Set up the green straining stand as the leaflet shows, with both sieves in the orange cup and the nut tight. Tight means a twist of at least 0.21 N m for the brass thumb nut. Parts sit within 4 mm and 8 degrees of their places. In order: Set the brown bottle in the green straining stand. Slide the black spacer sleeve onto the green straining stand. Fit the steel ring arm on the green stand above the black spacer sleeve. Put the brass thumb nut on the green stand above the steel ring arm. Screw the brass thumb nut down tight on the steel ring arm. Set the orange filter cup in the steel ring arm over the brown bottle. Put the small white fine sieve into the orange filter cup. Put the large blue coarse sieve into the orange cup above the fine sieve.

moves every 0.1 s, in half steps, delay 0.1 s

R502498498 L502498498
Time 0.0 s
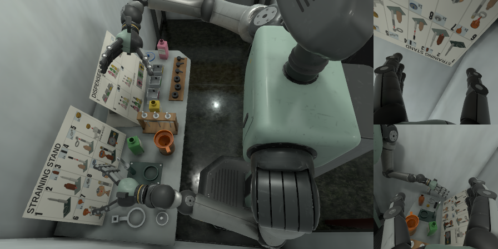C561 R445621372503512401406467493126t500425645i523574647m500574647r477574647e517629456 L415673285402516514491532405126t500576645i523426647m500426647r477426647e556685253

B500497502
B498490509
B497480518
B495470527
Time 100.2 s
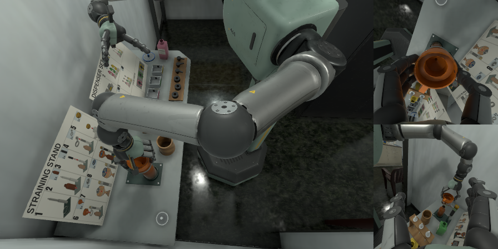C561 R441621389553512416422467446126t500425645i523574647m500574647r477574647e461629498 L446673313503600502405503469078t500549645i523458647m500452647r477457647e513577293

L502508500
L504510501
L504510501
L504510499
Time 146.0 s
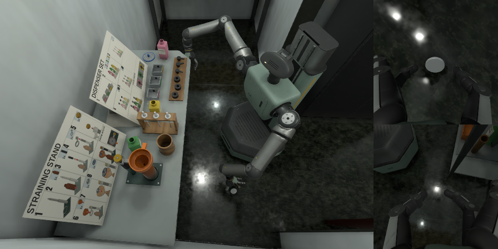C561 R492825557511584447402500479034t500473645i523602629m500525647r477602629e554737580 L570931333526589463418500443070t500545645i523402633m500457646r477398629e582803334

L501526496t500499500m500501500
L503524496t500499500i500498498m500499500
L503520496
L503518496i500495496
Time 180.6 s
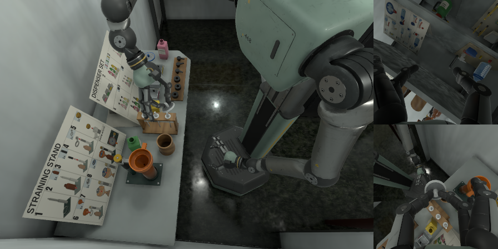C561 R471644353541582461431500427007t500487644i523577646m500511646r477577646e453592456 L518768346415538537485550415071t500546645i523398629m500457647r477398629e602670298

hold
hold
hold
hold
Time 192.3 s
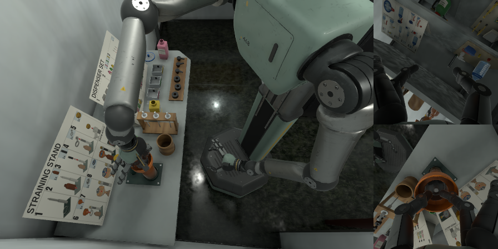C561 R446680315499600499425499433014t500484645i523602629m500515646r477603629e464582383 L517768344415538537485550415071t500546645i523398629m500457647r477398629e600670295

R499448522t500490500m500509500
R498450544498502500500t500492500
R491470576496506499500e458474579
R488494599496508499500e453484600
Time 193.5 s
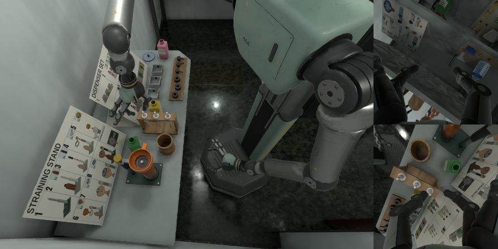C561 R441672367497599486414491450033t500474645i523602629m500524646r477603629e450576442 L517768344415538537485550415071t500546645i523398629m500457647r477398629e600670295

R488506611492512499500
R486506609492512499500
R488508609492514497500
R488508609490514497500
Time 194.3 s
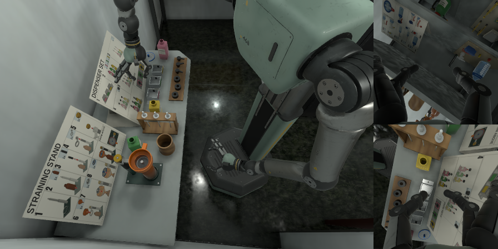C561 R436676415495596473405487470033t500474645i523602629m500524646r477603629e473585492 L516768344415538537485550415071t500546645i523398629m500457647r477398629e599670295

R489506604490512497500
R489506607492514497500
R489504605492514497500
R489506605492512497500
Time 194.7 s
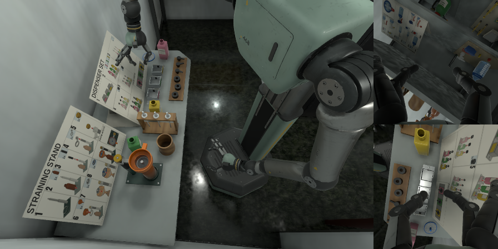C561 R434677438495594467403488481033t500474645i523602629m500524646r477603629e491591506 L516768344415538537485550415071t500546645i523398629m500457647r477398629e599670295

R489506605490512497500
R489506605490512497500e544518518
R489506604492512497500
R489504605491514495500
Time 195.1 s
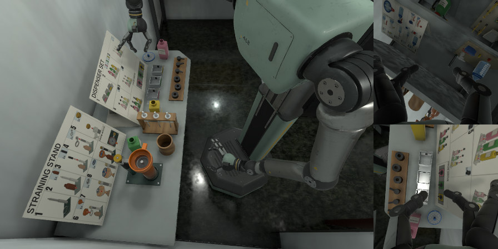C561 R432679462494591460401489491033t500474645i523602629m500524646r477603629e503594512 L516768344415538537485550415071t500546645i523398629m500457647r477398629e599670295

R491506606491514495500
R489508607493512495500
R489510605493512495500
R487516603491512495500
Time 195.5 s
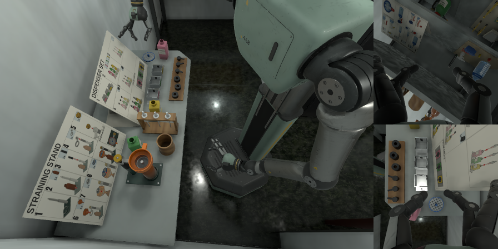C561 R429681485493589454400493501033t500474645i523602629m500524646r477603629e505594513 L516768344415538537485550415071t500546645i523398629m500457647r477398629e599670295

R490532596491512495500
R489548589493512495500
R491568563495510495500
R497584534494508497500
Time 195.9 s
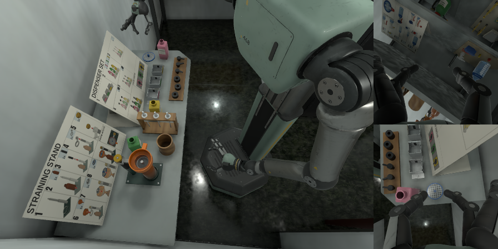C561 R427689505492585448401498511033t500474645i523603629m500524646r477603629e495593509 L516768344415538537485550415071t500546645i523398629m500457647r477398629e599670295

R503584510496506497500
R506576499
R505564491500504500500
R504556486
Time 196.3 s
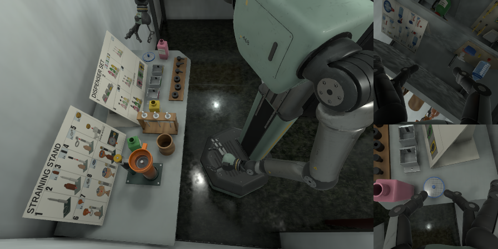C561 R427707508493584446401501513033t500474645i523603629m500524646r477603629e487598504 L516768344415538537485550415071t500546645i523398629m500457647r477398629e599670295

R500540486500502502500
R501528490
R503514492
R503502496
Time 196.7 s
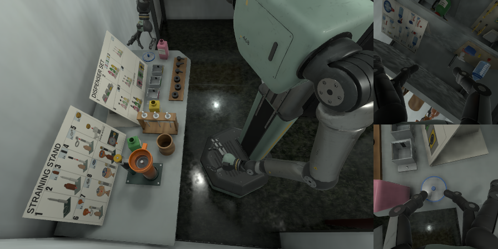C561 R427716506493584446401501514033t500474645i523603629m500524646r477603629e485604501 L516768344415538537485550415071t500546645i523398629m500457647r477398629e599670295

hold
hold
hold
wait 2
R503496496
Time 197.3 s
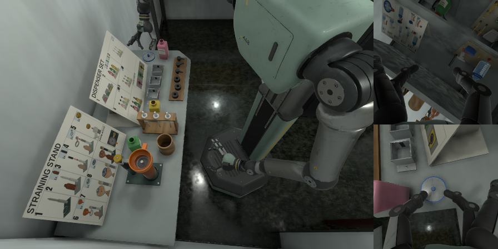C561 R427716506492584446401500515033t500474645i523603629m500524646r477603629e486604501 L516768344415538537485550415071t500546645i523398629m500457647r477398629e599670295

R503496494
hold
R504496499
hold
hold
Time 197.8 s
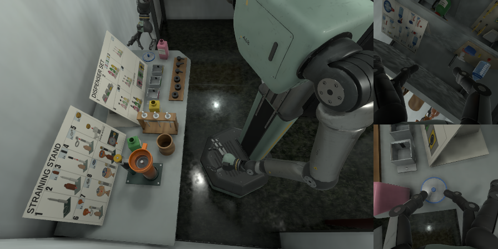C561 R427715505492584446401500515033t500474645i523603629m500524646r477603629e486604502 L516768344415538537485550415071t500546645i523398629m500457647r477398629e599670295

R505504495t500504500m500497500
R507514491t500505500m500495500
R508520489498500500500t500505500
R508524489t500501500m500499500
R508524489t500507498i500498502m500490497r500498502
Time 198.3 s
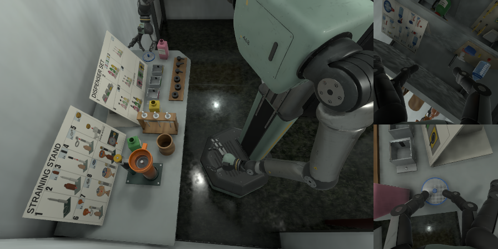C561 R428718504492584446401500515026t500478645i523603629m500521646r477603629e486606501 L516768344415538537485550415071t500546645i523398629m500457647r477398629e599670295

R505522491t500502500i500501500m500499500r500501500
R503516492t500505499i500499501m500494499r500499501
R503512494t500509497i500495504m500488496r500497503
R503508496t500499501i500500499m500502501r500500499
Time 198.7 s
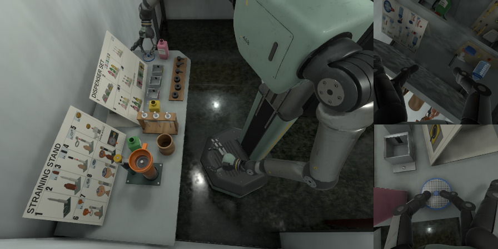C561 R428724502492583445401501514018t500481644i523603629m500516646r477602629e485610500 L516768344415538537485550415071t500546645i523398629m500457647r477398629e599670295

Rt500497501r500502498
Rt500494502i500508493m500509503
Rt500497501m500504501
Rt500499500i500504496m500501500
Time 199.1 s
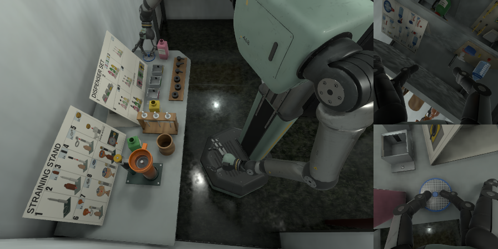C561 R428725502492584446401500515018t500481645i523599633m500517646r477602629e485611499 L516768344415538537485550415071t500546645i523398629m500457647r477398629e599670295

Rt500504500i500501499m500496500
R502498498t500505500m500495500
Rt500505500
Rt500505500m500495500
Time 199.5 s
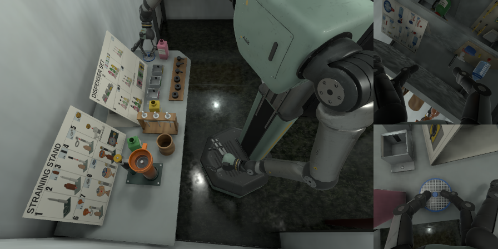C561 R428725502492584446401500515016t500482645i523603629m500516647r477603629e485611499 L516768344415538537485550415071t500546645i523398629m500457647r477398629e599670295

R502498498t500503500m500498500
Rt500506498i500498502m500491497r500498502
Rt500513494i500495504m500479490r500494505
Rt500520489i500494505m500469482
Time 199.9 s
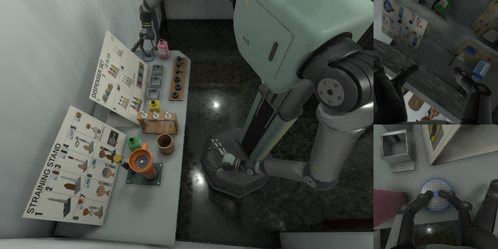C561 R428725502492584446401500515008t500486645i523602630m500512646r477602629e485611499 L516768344415538537485550415071t500546645i523398629m500457647r477398629e599670295

Rt500519491i500494505m500472485r500494505
R502484498i500494505r500494505
R502466500i500494505m500472484r500494505
R500444502t500513494i500493505m500480490r500493505
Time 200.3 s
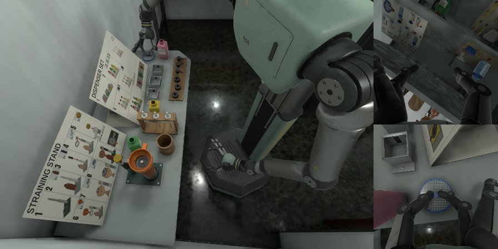C561 R428723501492583446401500515005t500488644i523595636m500511646r477595635e485610500 L516768344415538537485550415071t500546645i523398629m500457647r477398629e599670295

R502426500502498500500t500507498m500487495r500493505
R502412500502496500500t500508497m500486494r500496503
R502402498502494500500t500511496i500497502m500482492r500497502
R503398492502490500500t500514494i500497502m500479490r500499500
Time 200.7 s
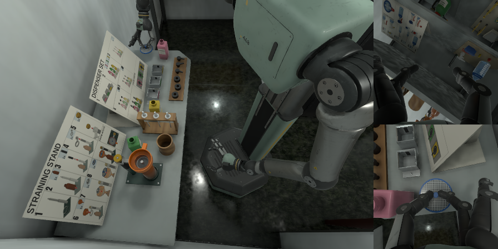C561 R428707502492584446401499513007t500487644i523589640m500511646r477589640e489599505 L516768344415538537485550415071t500546645i523398629m500457647r477398629e599670295

R505392479502488500500t500515493m500477488
R508394461502486498500t500516493m500475487r500499500
R511408437502484498500t500516492r500496502
R512428417500484498500r500494503
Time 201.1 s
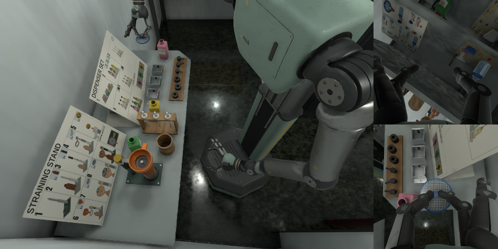C561 R428686496497585448400499504006t500488644i523586642m500511646r477587641e495593509 L516768344415538537485550415071t500546645i523398629m500457647r477398629e599670295

R512450403500484498500t500515493r500494503
R511470393502484498500
R512482391502486500500t500510496m500482492r500495502
R512486387500486500500t500505498m500489496
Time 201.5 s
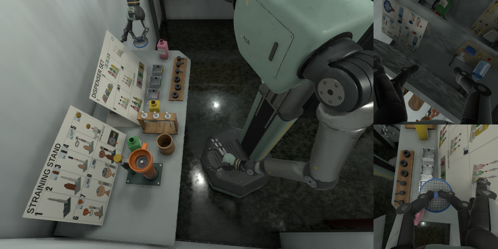C561 R430677474503586449400499492006t500488644i523586642m500511646r477581644e499592511 L516768344415538537485550415071t500546645i523398629m500457647r477398629e599670295

R514488389500486500500t500506498m500488495
R514488387500484500500t500506498m500489496
R516490389500486500500
R514490387498486500500
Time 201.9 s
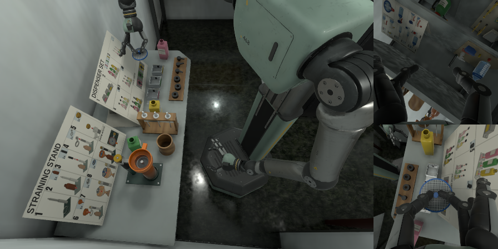C561 R432675450509586450402500481007t500487645i523586642m500512646r477578645e494591508 L516768344415538537485550415071t500546645i523398629m500457647r477398629e599670295

R514490389498486500500
R514488387500484500500
R514488391500486500500t500506498m500490496e447492458
R515488385498486500500
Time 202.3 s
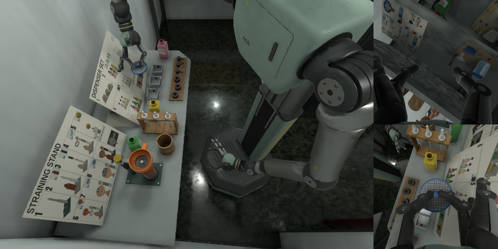C561 R434673426515586452404500471007t500487645i523586642m500512647r477578645e484591502 L516768344415538537485550415071t500546645i523398629m500457647r477398629e599670295

R514488387500486500500t500506497
R516490391500486500500t500506498m500491496
R514490391498486500500
R514490387498484500500
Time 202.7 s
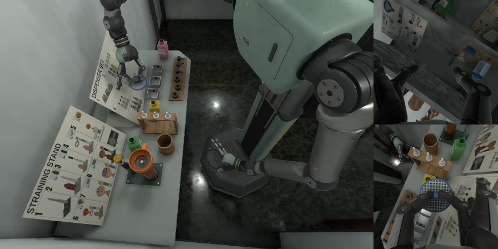C561 R435671401520586453408501461007t500487645i523586642m500512647r477578645e471590490 L516768344415538537485550415071t500546645i523398629m500457647r477398629e600670294

R514488389498484500500
R516490387498486500500e450494414
R514490387498486500500
R514488389498486500500
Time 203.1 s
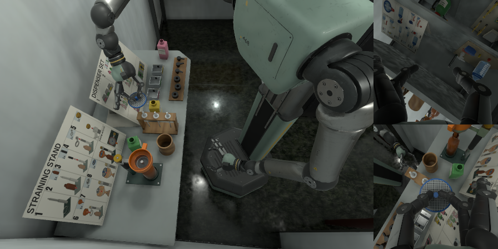C561 R437669377526585455413501450007t500487645i523586642m500512646r477578645e459589473 L516768344415538537485550415071t500546645i523398629m500457647r477398629e599670295

R516490389498486500500
R516490389498486502500
R514490389498486502500e482492390
R513490393498488500500e487490391
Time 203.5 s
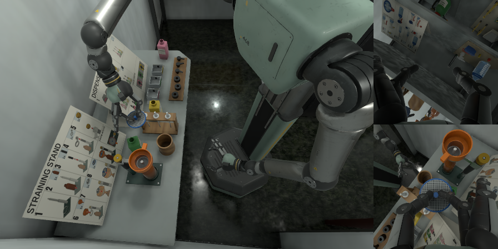C561 R439668355531585457418500442007t500487645i523586642m500512646r477578645e451589451 L516768344415538537485550415071t500546645i523398629m500457647r477398629e599670295

R513488393498488500500e496494386
R514490401498490500500e499498395
R513490411498494500500e506496406
R510496429
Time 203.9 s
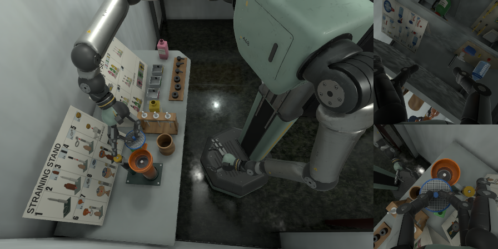C561 R441666330536584459424501435007t500487645i523586642m500512646r477578645e449588427 L517768344415538537485550415071t500546645i523398629m500457647r477398629e600670295

R508504445498498502500
R505512462
R503518482
R503516496
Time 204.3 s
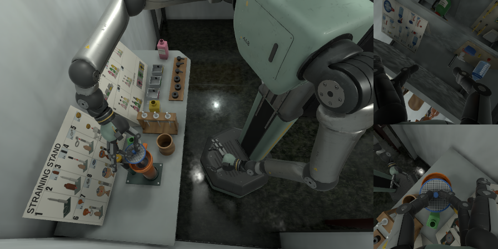C561 R442668318536584459425500433007t500487645i523586642m500512646r477578645e450588414 L517768344415538537485550415071t500546645i523398629m500457647r477398629e599670295

R502508502
hold
hold
hold
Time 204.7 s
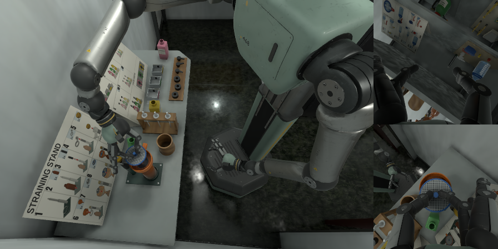C561 R442670318536584459425500433007t500487645i523586642m500512646r477578645e451590413 L517768344415538537485550415071t500546645i523398629m500457647r477398629e599670295

hold
hold
hold
R501500506
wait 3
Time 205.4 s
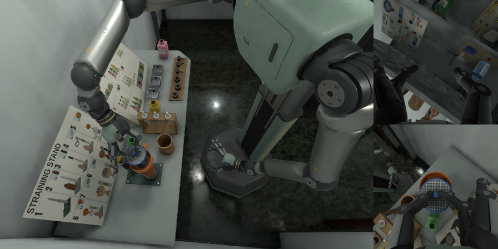C561 R442670318536584459425500434007t500487645i523586642m500512646r477578645e451590413 L517768344415538537485550415071t500546645i523398629m500457647r477398629e599670295

R504500501
R506502499
R508502497
R511502495498500500500
R511502495
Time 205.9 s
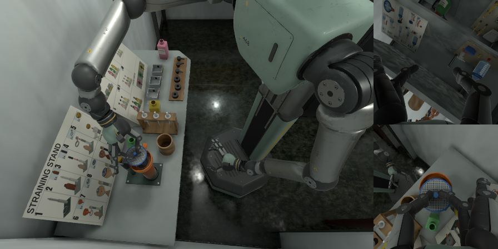C561 R442670318536584459425500434007t500487645i523586642m500512646r477578645e451590413 L517768344415538537485550415071t500546645i523398629m500457647r477398629e599670295

R508504497498500502500
R508504497
R508504497
R508502497498500500500
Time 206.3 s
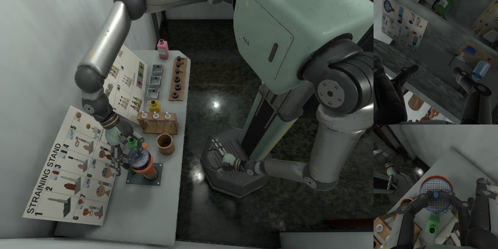C561 R444672317536584458425498434007t500487645i523586642m500512646r477578645e451592413 L517768344415538537485550415071t500546645i523398629m500457647r477398629e599670295

R507506497
R504508501
R502510502
R502508502
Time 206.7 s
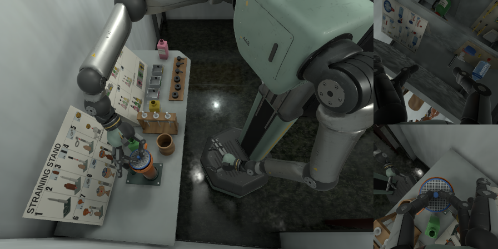C561 R445673316536583457425498434007t500487645i523586642m500512646r477578645e451593413 L517768344415538537485550415071t500546645i523398629m500457647r477398629e599670295

R502508502
R502508502
R502510502
R502508502
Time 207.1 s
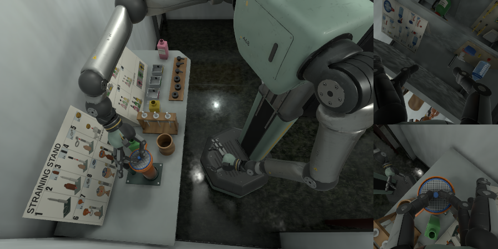C561 R445675316536583457425498434007t500487645i523586642m500512646r477578645e451594413 L517768344415538537485550415071t500546645i523398629m500457647r477398629e599670295

R502508502
R502508502
R502510502
R502508502
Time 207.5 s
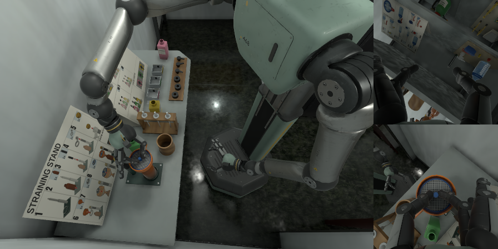C561 R445678316536583457425498434007t500487645i523586642m500512646r477578645e451596412 L517768344415538537485550415071t500546645i523398629m500457647r477398629e599670295

hold
Rt500507497m500490496
R502498502t500508497m500487495
hold
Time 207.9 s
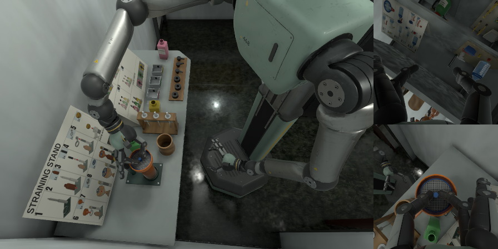C561 R445679316536583457425498434007t500487645i523586642m500512646r477578645e451596412 L517768344415538537485550415071t500546645i523398629m500457647r477398629e599670295

hold
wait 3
Rt500504498m500494497
R502496500t500501500m500499500
Rt500499500m500501500
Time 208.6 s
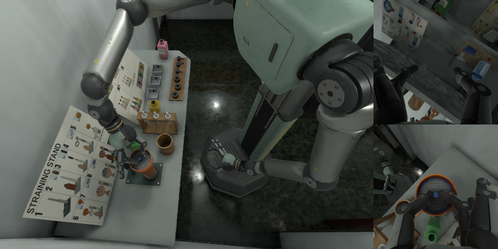C561 R445679316536583457425498434007t500487645i523586642m500512646r477578645e451596412 L517768344415538537485550415071t500546645i523398629m500457647r477398629e599670295

Rt500499500
R504498503t500499500m500500499
Rt500498500m500501500
Rt500495500i500501499m500505500r500502499
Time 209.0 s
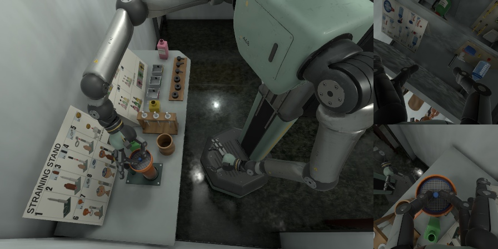C561 R445678316536583457425498434011t500485645i523586642m500514647r477578645e451596412 L517768344415538537485550415071t500546645i523398629m500457647r477398629e599670295

R502494502t500491500i500508494m500509500r500512494
R502474502t500489500i500509494m500510500r500517491
R503454505t500492500i500511492r500516490
R515440522i500510492r500512491
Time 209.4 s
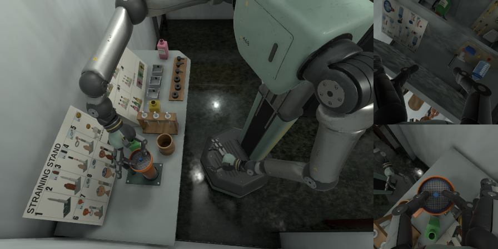C561 R445675316536583457425498434027t500477645i523594637m500522647r477591639e451595413 L517768344415538537485550415071t500546645i523398629m500457647r477398629e599670295

R530436543i500505495r500508493
R546440561r500507494
R552452572i500504497e490484583
R550464572r500503498e495484578
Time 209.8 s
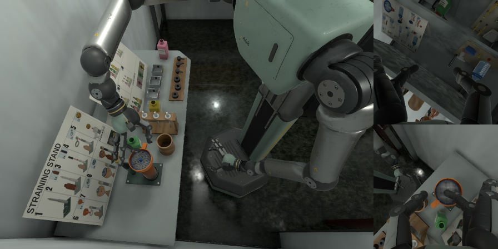C561 R452662325535583457425497434033t500474645i523597634m500525647r477600631e449590425 L517768344415537537485550415071t500546645i523398629m500457647r477398629e599670295

R547470563
R539474550i500504496
R532480541i500504496
R526482532
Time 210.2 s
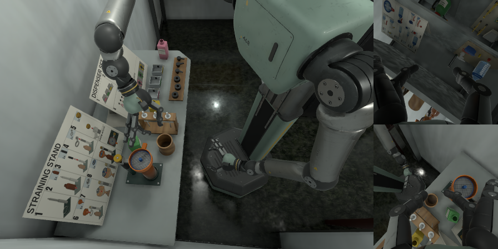C561 R462656338535583457425497434033t500474645i523599632m500525647r477603629e449588440 L517768344415538537485550415071t500546645i523398629m500457647r477398629e599670295

R519486523i500502498
R510490512
hold
hold
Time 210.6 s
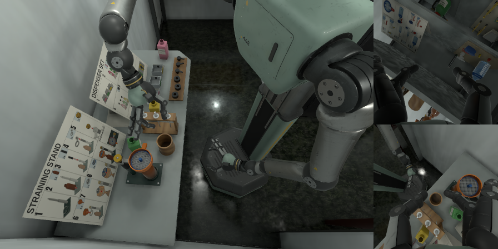C561 R465654342535583457425497434033t500474645i523598634m500525647r477603629e450587446 L517768344415538537485550415071t500546645i523398629m500457647r477398629e599670295

Ri500503498
hold
Ri500504496
Ri500504496
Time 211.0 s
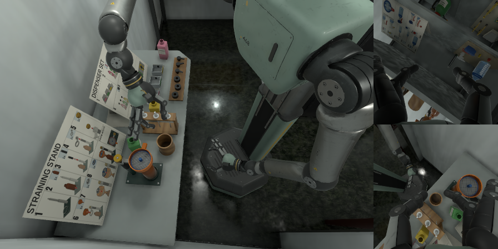C561 R465654341535583457425498434033t500474645i523599632m500525647r477603629e450587446 L516768344415538537485550415071t500546645i523398629m500457647r477398629e599670295

Ri500503497
hold
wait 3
R504498501
hold
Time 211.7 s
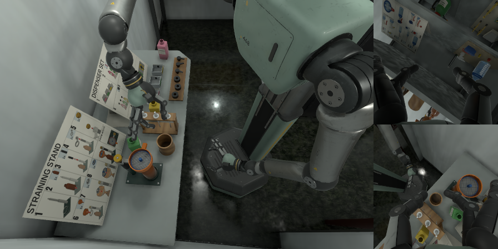C561 R465654341536583457425498434033t500474645i523602629m500525647r477603629e450587446 L517768344415538537485550415071t500546645i523398629m500457647r477398629e599670295

hold
hold
hold
hold
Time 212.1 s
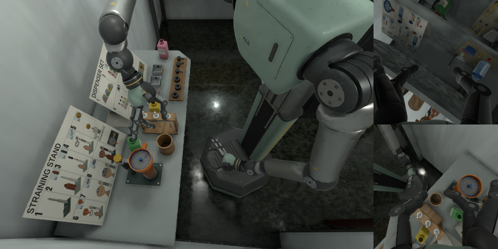C561 R465654341536583457425498434033t500474645i523602629m500525647r477603629e450587446 L517768344415538537485550415071t500546645i523398629m500457647r477398629e599670295

hold
hold
hold
hold
